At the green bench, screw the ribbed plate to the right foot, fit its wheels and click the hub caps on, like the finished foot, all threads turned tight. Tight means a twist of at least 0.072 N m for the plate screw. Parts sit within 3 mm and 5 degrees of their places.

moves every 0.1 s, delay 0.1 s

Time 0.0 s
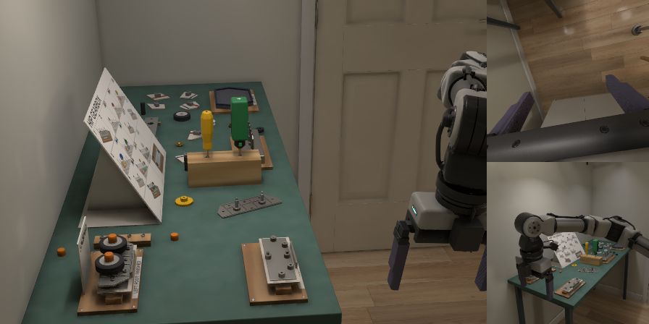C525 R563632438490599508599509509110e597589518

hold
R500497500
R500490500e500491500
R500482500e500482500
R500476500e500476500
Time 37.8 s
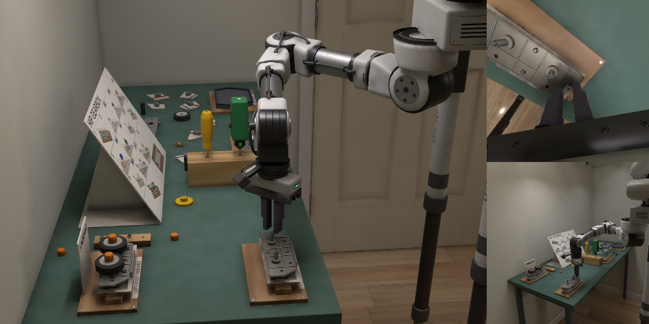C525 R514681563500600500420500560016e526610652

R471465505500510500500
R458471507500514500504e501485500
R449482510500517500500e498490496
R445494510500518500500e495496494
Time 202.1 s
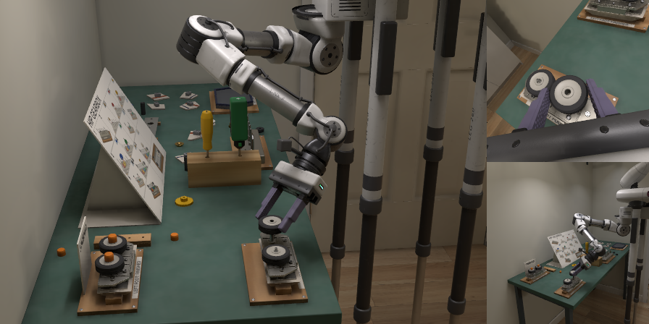C525 R513674553443563447432500573055e477596625

R500506500
R500506500
R500506500
R500506500
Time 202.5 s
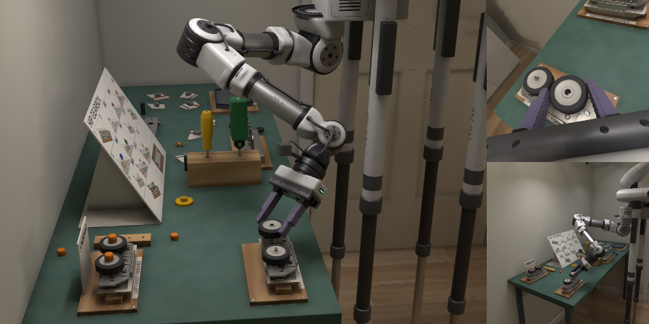C525 R513676553443563447432500573055e477597625

R500506500
R500506500
R500506500
R500506500
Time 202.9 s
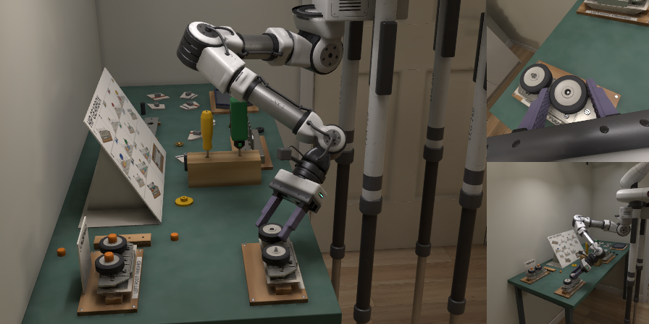C525 R513679553443563447432500573055e477599624

R500506500
R500505500
R500503500
hold
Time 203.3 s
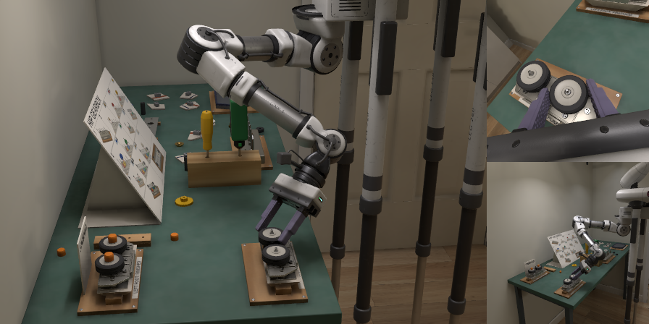C525 R513681553443563447432500573055e477601623

hold
R500500500
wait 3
R500500500500500500510
R500500500500500500507
hold
hold
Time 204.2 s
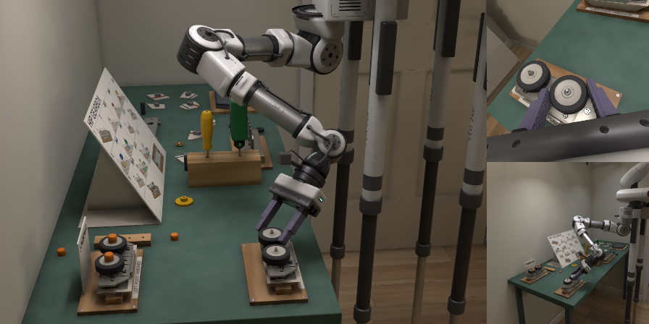C525 R513681553443563447432500573061e477601623

R500498500
R500492500
R498485501
R492477505501501500500
